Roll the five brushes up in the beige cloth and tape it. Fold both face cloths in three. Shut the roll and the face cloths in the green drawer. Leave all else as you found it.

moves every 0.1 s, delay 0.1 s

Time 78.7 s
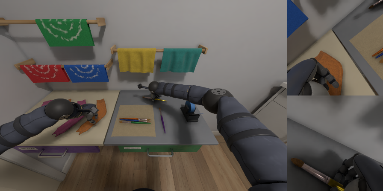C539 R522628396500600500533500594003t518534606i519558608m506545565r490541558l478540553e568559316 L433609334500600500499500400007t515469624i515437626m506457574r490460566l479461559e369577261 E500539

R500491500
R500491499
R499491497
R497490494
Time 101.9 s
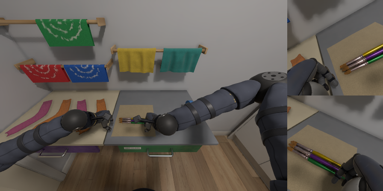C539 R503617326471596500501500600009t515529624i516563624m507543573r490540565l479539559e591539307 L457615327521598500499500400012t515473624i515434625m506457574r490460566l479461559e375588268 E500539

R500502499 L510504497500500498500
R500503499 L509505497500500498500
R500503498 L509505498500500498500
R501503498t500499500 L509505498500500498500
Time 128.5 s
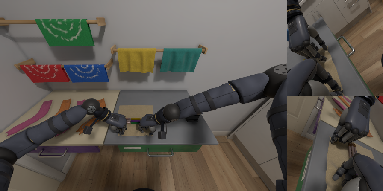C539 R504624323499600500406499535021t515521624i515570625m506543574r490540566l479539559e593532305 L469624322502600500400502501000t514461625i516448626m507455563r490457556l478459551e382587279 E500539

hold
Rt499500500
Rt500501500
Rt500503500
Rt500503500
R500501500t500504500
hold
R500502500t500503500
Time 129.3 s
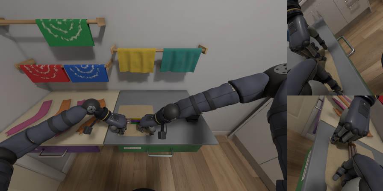C539 R504624323499600500406500535019t515522624i515570625m506543574r490540566l478539560e593532305 L469624322502600500400502501000t514461625i516448626m507455563r490457556l478459551e382587279 E500539

Rt500503500
hold
Rt500503500
R499502500
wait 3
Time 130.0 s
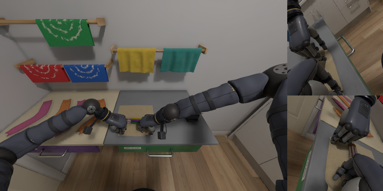C539 R504624323500600500406500535018t514524625i515570625m506543574r490540566l478539560e592532305 L469624322502600500400502501000t514461625i516448626m507455563r490457556l478459551e382587279 E500539

hold
Rt501501500
hold
R499502499
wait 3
Rt502501499
hold
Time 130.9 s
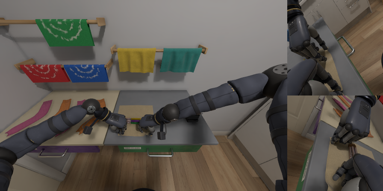C539 R504624323500600500406500535017t514524625i515570625m506543574r490540566l478539560e592532305 L469624322502600500400502501000t514461625i516448626m507455563r490457556l478459551e382587279 E500539

hold
hold
R500502500500501500500t499499501
R500501500
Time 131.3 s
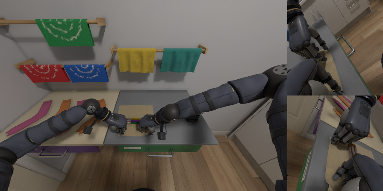C539 R503625323499600500406499535016t516525624i515569625m506543574r490540566l478539560e593533305 L469624322502600500400502501000t514461625i516448626m507455563r490457556l478459551e382587279 E500539

R501501500500500500500
Rt499499500
Rt499498500
hold
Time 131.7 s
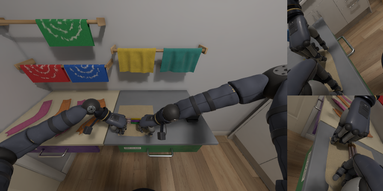C539 R504624322499600500406499535017t515525624i515570625m506543574r490540566l478539560e593533305 L469624322502600500400502501000t514461625i516448626m507455563r490457556l478459551e382587279 E500539

hold
hold
hold
Rt499498501
hold
hold
Rt499497500
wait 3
R500501500
R499501500
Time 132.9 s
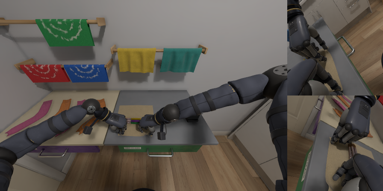C539 R503624323499600500406499535019t514523624i515570625m506543574r490540566l478539560e593533305 L469624322502600500400502501000t514461625i516448626m507455563r490457556l478459551e382587279 E500539

Rt500499500
R499501501
R498500501t501500500
Rt501501500
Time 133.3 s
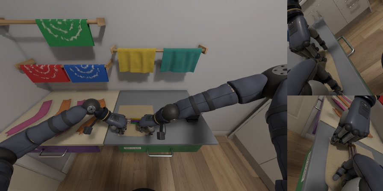C539 R503624323499600500406499535020t514522624i515570625m506543574r490540566l478539560e592533305 L469624322502600500400502501000t514461625i516448626m507455563r490457556l478459551e382587279 E500539

R498500500
R498500500
R497500500t500502500
R497500501
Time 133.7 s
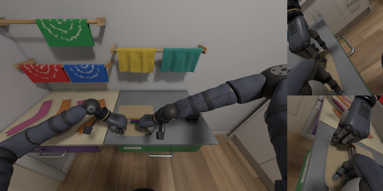C539 R502624323499600500406499535019t515523624i515570625m506543574r490540566l478539560e592533305 L469624322502600500400502501000t514461625i516448626m507455563r490457556l478459551e382587279 E500539

hold
R498500500
R498500500
R498501500
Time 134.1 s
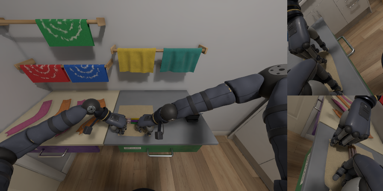C539 R501624323499600500406499535018t515524624i515570625m506543574r490540566l478539560e591533306 L469624322502600500400502501000t514461625i516448626m507455563r490457556l478459551e382587279 E500539

R498500500
R498500500t501501500
hold
hold
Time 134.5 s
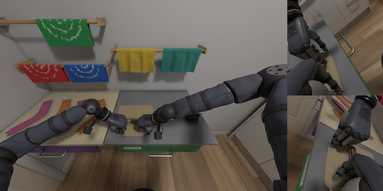C539 R500624323499600500406499535019t515523624i515571625m506543574r490540566l478539560e591533306 L469624322502600500400502501000t514461625i516448626m507455563r490457556l478459551e382587279 E500539

Rt500499500
hold
Rt500497500i500502500
Rt500497500
Rt500497500
hold
hold
R501499500
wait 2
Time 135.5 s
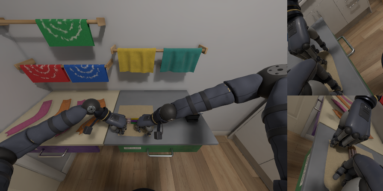C539 R501624323499600500406499535022t515521624i515572625m506543574r490540566l478539560e591533306 L469624322502600500400502501000t514461625i516448626m507455563r490457556l478459551e382587279 E500539

R500499500t500501500
hold
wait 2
Rt500505500i500495500
R501500500
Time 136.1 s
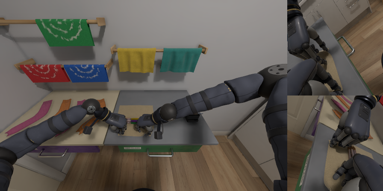C539 R501624323499600500406499535020t515523624i515571625m506543574r490540566l478539560e591533306 L469624322502600500400502501000t514461625i516448626m507455563r490457556l478459551e382587279 E500539

Rt500505500i500495500
Rt500504500i500494500
Rt500504500
Rt500504500i501494500
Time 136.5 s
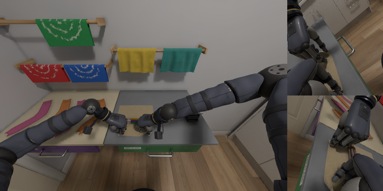C539 R501624323499600500406499535010t515528624i515564626m506543574r490540566l478539560e591533306 L469624322502600500400502501000t514461625i516448626m507455563r490457556l478459551e382587279 E500539

Rt500504500i501494500
Rt500504500i501494500
Rt500504500i500494500
Rt499504500i500494500
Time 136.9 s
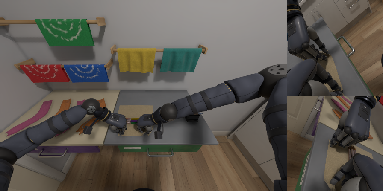C539 R501624323499600500406499535002t515533624i516557626m506543574r490540566l478539560e591533306 L469624322502600500400502501000t514461625i516448626m507455563r490457556l478459551e382587279 E500539

Rt500504500i501494500
Rt500505500i501494499
Rt500505500i501493498
R501500500t500505500
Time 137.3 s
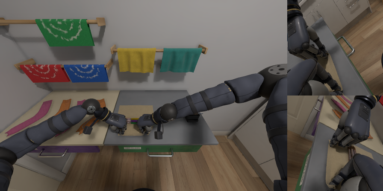C539 R501624323499600500406499535000t515537625i517552626m506543574r490540566l478539560e591533306 L469624322502600500400502501000t514461625i516448626m507455563r490457556l478459551e382587279 E500539

Rt500507500
R501500499t501507498
R501500499t501514495i502487495m500501498r500500498l501501498
R502500500t502520492i503481492m500500497r500500497
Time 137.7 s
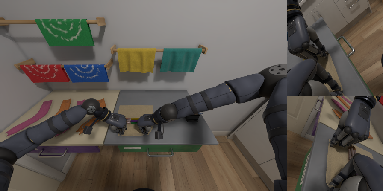C539 R501624323499600500406499535000t514537626i517551626m506543573r490540566l479539559e591533306 L469624322502600500400502501000t514461625i516448626m507455563r490457556l478459551e382587279 E500539

R502500500t503521492i504480492m500500497l501500497
Rt502521492m500500497r500500497l500500497
R501500499m500500497r500500497
Rt503523492i504481492m500500497r500500497l500500498
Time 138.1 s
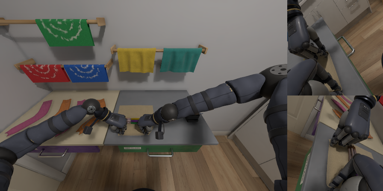C539 R502624323499600500406499535000t515537625i517550625m506544569r490540562l479540556e592533305 L470624322502600500400502501000t514461625i516448626m507455563r490457556l478459551e382587279 E500539

R502500500m500500497r500500497l501501498
Rm500500497l501501498
Ri504480491m500500497r500501497l500501498
Rm500500497l500500498
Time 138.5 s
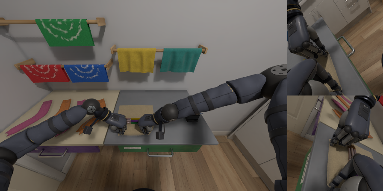C539 R502624323499600500406499535000t515538626i517550625m506544565r491540559l479541553e592533305 L470624322502600500400502501000t514461625i516448626m507455563r490457556l478459551e382587279 E500539

Rm500501498l500501498
Rt502522492r499501499
R500500500m500501499l500501499 L500499500
R499498500r499501499 L500498501
R499496501r500501499 L500495502
